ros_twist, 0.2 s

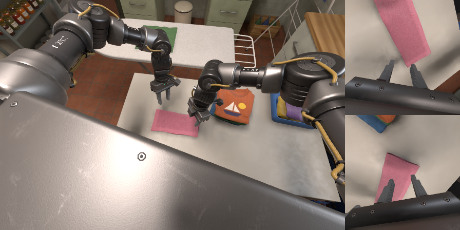R 422 31 869, -10 4 -99, -71 -71 4, 44. L 474 211 868, -31 -15 -94, -86 47 21, 43. Base. Camera 108 22 1529, 41 16 -90, 36 -93 0

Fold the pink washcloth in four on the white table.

right_twist: {linear: {x: -0.084, y: 0.041, z: 0.000}, angular: {x: -0.01, y: -0.32, z: 0.65}}
right_gripper: {position: 0.044}
left_twist: {linear: {x: -0.007, y: -0.052, z: -0.002}, angular: {x: -0.13, y: -0.07, z: -0.64}}
left_gripper: {position: 0.046}
cmd_vel: {linear: {x: 0.000, y: 0.000}, angular: {z: 0.00}}
